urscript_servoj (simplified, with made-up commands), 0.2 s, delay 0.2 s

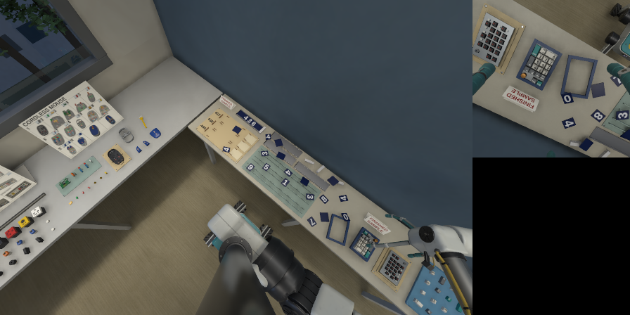R joints -24 113 12 118 103 -70 -57, 450 -475 247, 0 0 -100, 0 100 0, 175, tips 0 -96 200, 83 48 200, -83 48 200. Torso joints 453. Base. Camera 19 8 1145, 26 27 -93, 69 -72 -1
servoj([-0.4132, 1.9719, 0.2167, 2.0539, 1.7940, -1.2138, -1.0003])
rq_move(0)
set_thumb([0.000, -0.096, 0.200])
set_index([0.083, 0.048, 0.200])
set_middle([-0.083, 0.048, 0.200])
set_torso([0.453])
set_base([0.000, 0.000, 0.0000])

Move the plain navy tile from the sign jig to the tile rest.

servoj([-0.4063, 1.9558, 0.2061, 2.0392, 1.7910, -1.2168, -1.0230])
set_base([-0.005, 0.109, 0.1197])
